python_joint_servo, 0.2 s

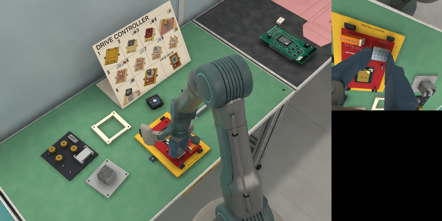R joints 15 25 131 17 27 -35, 411 -71 56, -1 14 -99, -8 99 14, 37. Torso joints 175. Base. Camera -120 407 1273, 46 -38 -80, -63 -78 1
arm.servo_j([0.266, 0.441, 2.291, 0.288, 0.468, -0.604])
arm.gripper.move(0.037)
torso.move(0.175)
base.move(0.000, 0.000, 0.000)

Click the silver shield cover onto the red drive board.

arm.servo_j([0.265, 0.443, 2.296, 0.290, 0.453, -0.606])
arm.gripper.move(0.028)
